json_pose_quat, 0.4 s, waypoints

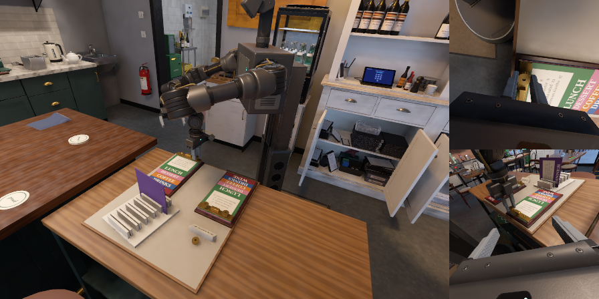R 505 -53 1004, -23 91 -36, 96 26 4, 110. L 384 146 912, 0 -1 -100, 64 77 0, 24. Base. Camera 407 1100 1546, -15 -84 -52, -99 14 6
{"right": {"position": [0.505, -0.053, 1.004], "rotation": [0.440, -0.490, -0.662, -0.359], "gripper": 0.110}, "left": {"position": [0.384, 0.146, 0.912], "rotation": [0.002, 0.340, 0.940, -0.003], "gripper": 0.024}, "base": [0.000, 0.000, 0.000]}

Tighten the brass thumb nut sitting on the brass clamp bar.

{"right": {"position": [0.506, -0.053, 1.004]}, "left": {"position": [0.385, 0.146, 0.912], "rotation": [0.001, 0.753, 0.658, -0.005], "gripper": 0.000}}
